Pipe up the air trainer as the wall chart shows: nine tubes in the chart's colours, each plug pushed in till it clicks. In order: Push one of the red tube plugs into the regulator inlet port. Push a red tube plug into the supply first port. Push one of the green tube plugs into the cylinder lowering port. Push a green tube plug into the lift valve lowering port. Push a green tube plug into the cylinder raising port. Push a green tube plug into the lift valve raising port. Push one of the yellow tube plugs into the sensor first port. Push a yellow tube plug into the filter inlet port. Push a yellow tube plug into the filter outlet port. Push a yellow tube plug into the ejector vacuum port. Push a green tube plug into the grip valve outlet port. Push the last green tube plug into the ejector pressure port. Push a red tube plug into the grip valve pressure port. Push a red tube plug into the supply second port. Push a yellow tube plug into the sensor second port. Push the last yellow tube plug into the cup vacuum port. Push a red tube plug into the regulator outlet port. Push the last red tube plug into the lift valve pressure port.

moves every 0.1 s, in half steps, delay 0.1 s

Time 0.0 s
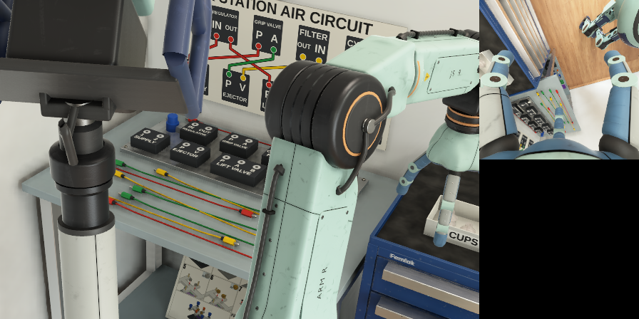C529 R588644478501600500402501481142t500418647i571541647m429541647e526577418

hold
B502501499
B507504496
B515507491
B523511486
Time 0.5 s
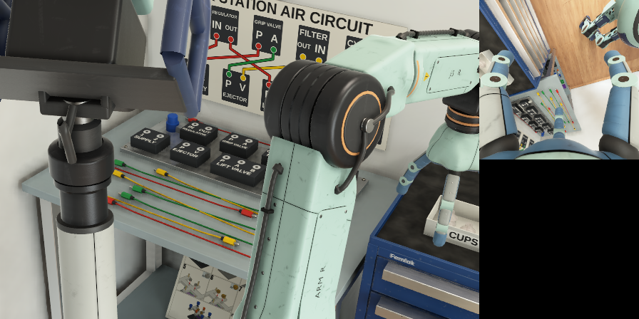C529 R587644479501600500402501483142t500418647i571541647m429541647e524577420

B530514482
B535517479
B542519475
B548522471
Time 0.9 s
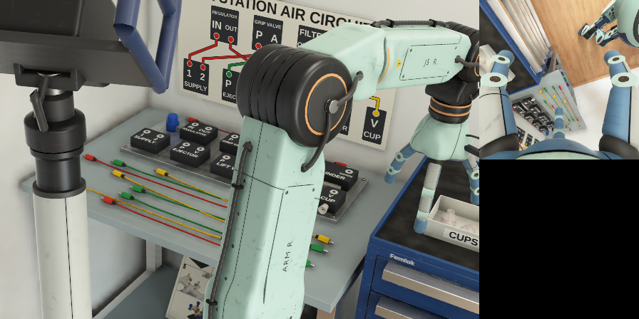C529 R583644487501600500401501488142t500418647i571541647m429541647e518577429

B552524468
B556526466
B559527465
B561528463
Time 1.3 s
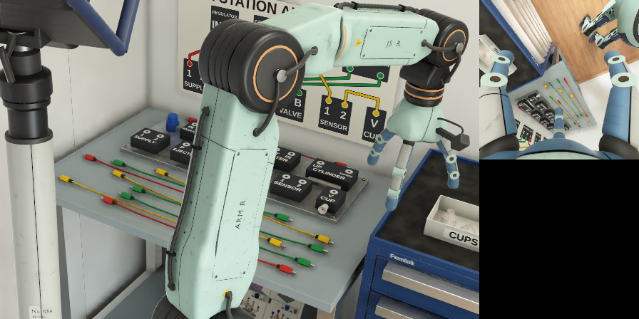C529 R575644504501600500400501499142t500418647i571541647m429541647e504577456

B564529461
B565529461
B563528463
B562528463
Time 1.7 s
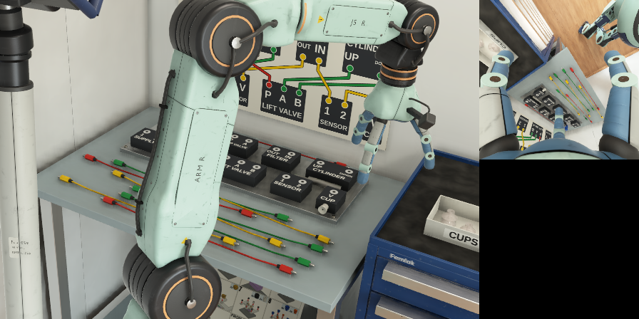C529 R570644523501600500401501511142t500418647i571541647m429541647e493577483

B560527464
B559527464
B553525468
B548522471
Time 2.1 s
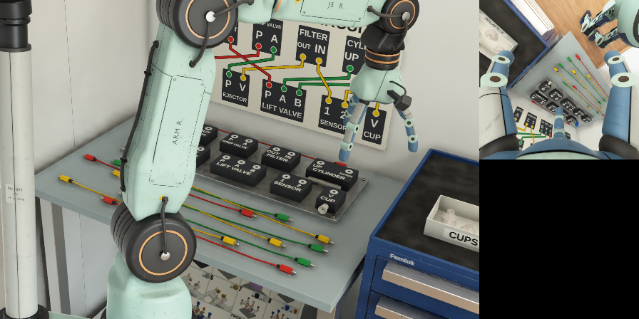C529 R567644538501600500402501520142t500418647i571541647m429541647e487577502

B544520474
B537517477
B531515481
B525512485
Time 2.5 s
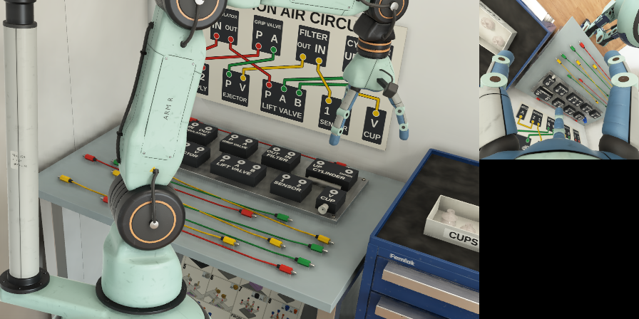C529 R566644550501600500404501528142t500418647i571541647m429541647e483577522

B518509489
B510505493
hold
hold
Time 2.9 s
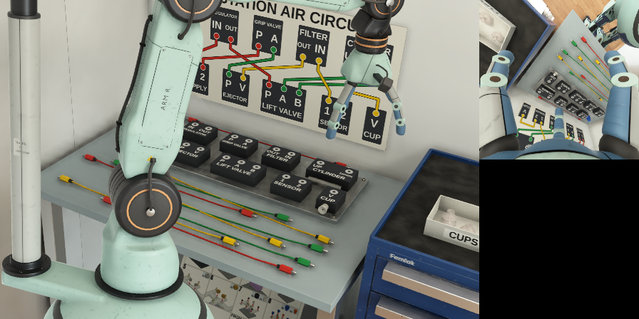C529 R565644555501600499405501531142t500418647i571541647m429541647e482577531

hold
hold
hold
hold
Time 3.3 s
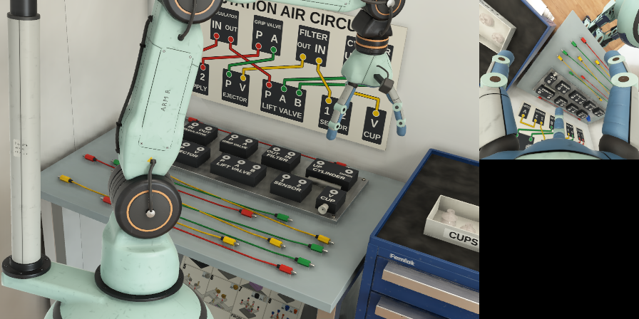C529 R565644554501600500405501531142t500418647i571541647m429541647e482577531

hold
R501506513500506500500t500508500i493496500m507496500
R501516530502516501500t500512500i490494500m510494500
R504530554502530501500t500511500i490494500m510494500
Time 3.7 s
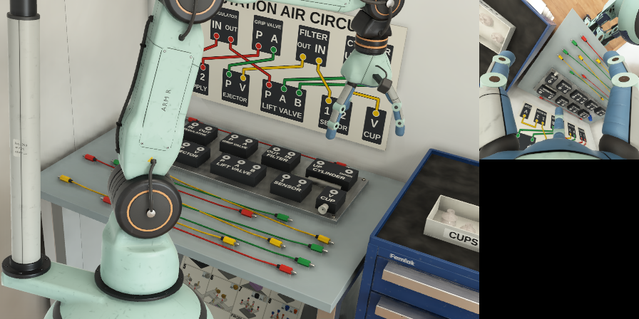C529 R565646557500600500407500536134t500425647i565537647m435537647e483577531

R506544577502544501500t500509499i491495499m509495499
R506552591503552502500t500506500i491495500m509495500
R507554597504556501500t500505500i490495500m510495500
R507558604504560501500t500505500i490494500m510494500
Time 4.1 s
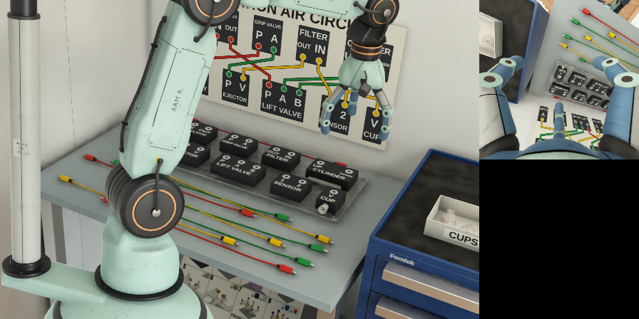C529 R567656576500600502426499567110t500435647i554531647m446531647e490581537

R507558604504562501500t500507500i490494500m510494500
R506558601506562499500t500508500i490494500m510494500
R507560604507562500500t500508500i490494500m510494500
R507560604508562498500t500508500i490494500m510494500
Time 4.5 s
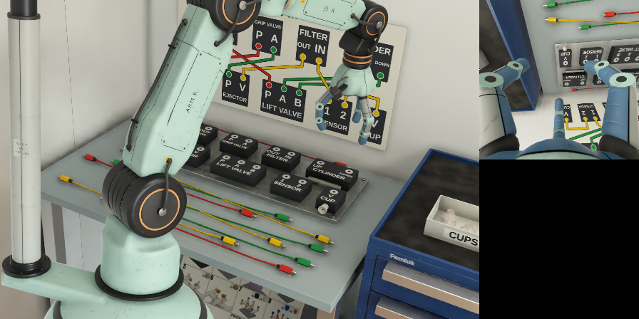C529 R568668596501600504459497591090t500442647i544525647m456525647e497585545

R508562602508562498500t500508500i490494500m510494500
R510564603510560500500t500509500i489494500m511494500
R511566604510558500500t500510500i489494500m511494500
R512568603510556500500t500512500i489494500m511494500
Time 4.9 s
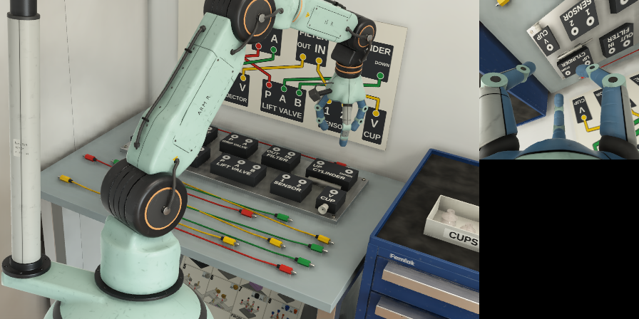C529 R570681619504600509505491600065t500452647i532518647m468518647e504594557

R515570602510552500500t500512500i491495500m509495500
R520574598510544500500t500512500i495497500m505497500
R524572589507534500500t500512500i496498500m504498500
R526566576506524499500t500504499i498499499m502499499
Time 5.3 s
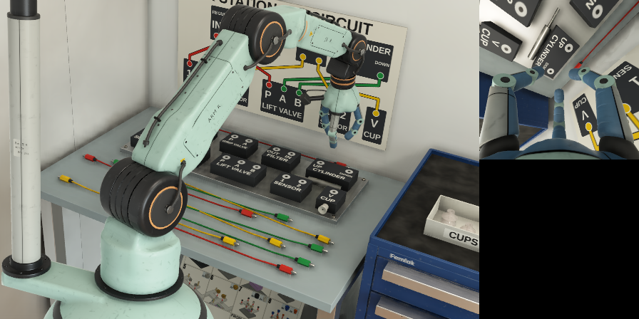C529 R574699643507599512543486589039t500468647i522513647m478513647e513614574

R526560561506514499500t500506498i489494496m511494496
R521544541t500505500i499500500m501500500
R516530526t500507498i492495497m508495497
R510516514t500514496i487492493m513492493
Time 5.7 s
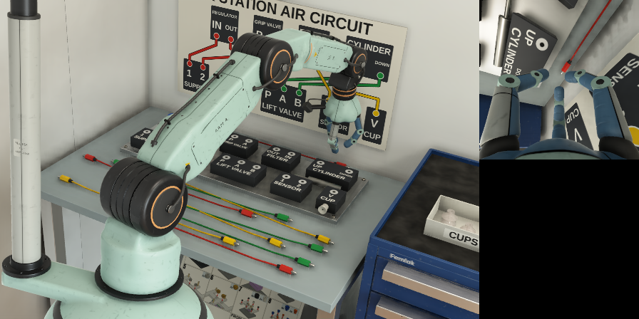C529 R578708653508599513548485586028t500474646i517510645m483510645e517626580

R504506505t500501501i504502501m496502501
hold
hold
Rt500497501
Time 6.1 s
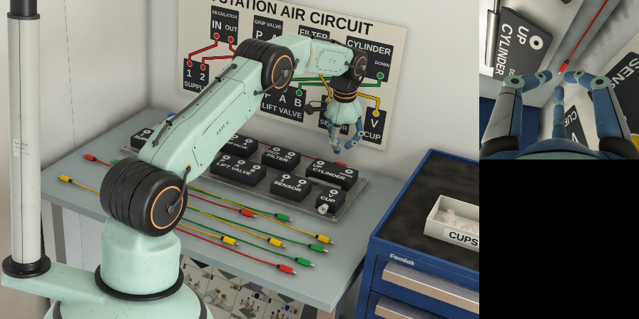C529 R578710654508599514548484586026t500478646i518510645m482510645e518630581

hold
R502502501
R504510505
R507520507
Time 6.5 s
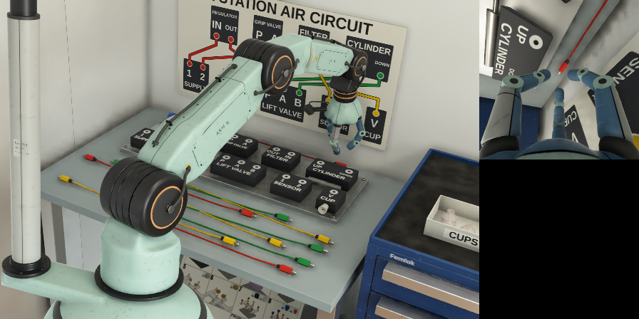C529 R579711655508599514548484586032t500476647i521512646m479512646e518631582

R513534513
R516546518
R515552520
R512550518500500500500
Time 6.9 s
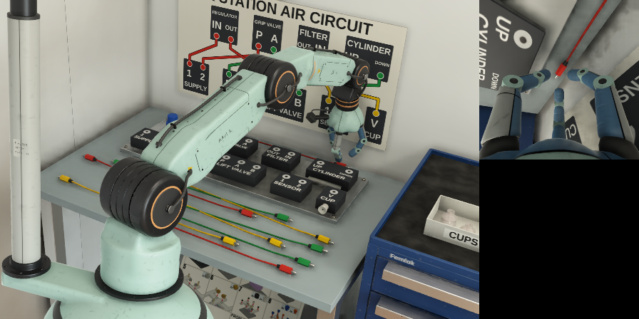C529 R581718658508599514548484586032t500476647i521512646m479512646e521639584

R508544510
R504532505t500505500i496498500m504498500
R502518501
R500514500t500505500i496498500m504498500
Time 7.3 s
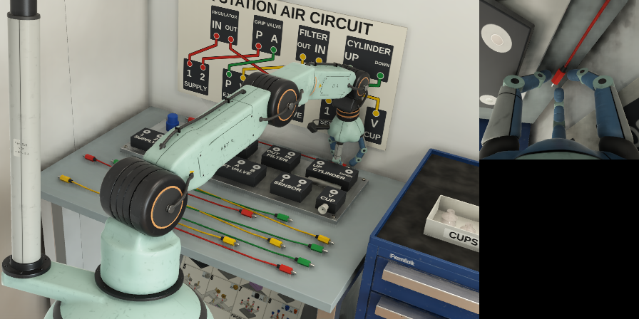C529 R583726660508599513548484586028t500479647i520511646m480511646e523650586

R500512500t500505500i496498500m504498500
R500512500t500505500i496497500m504498500
R502512501i496497500m504498500
Rt500499500i501500500m504497500
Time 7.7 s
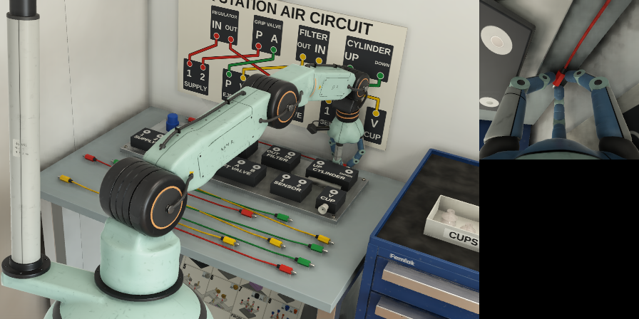C529 R583726660508599513548485586018t500485646i516510647m485509647e523651586

Rt500503498i494496497m505496497
Rt500505498i492495496m507496496
Rt500506498m506496496
Ri496496498
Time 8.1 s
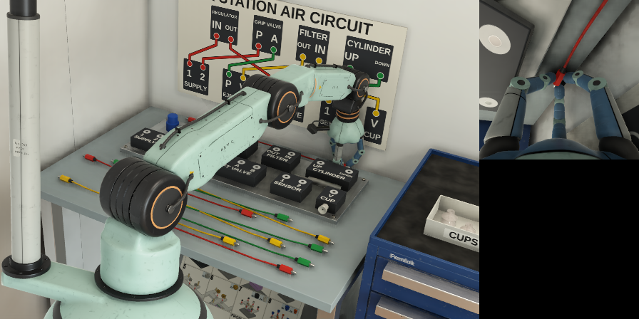C529 R583726660508599513548485586013t500486646i512509645m487509646e523651586

Ri498496499
hold
R500506500i499495499m504495497
R500500500m504494497
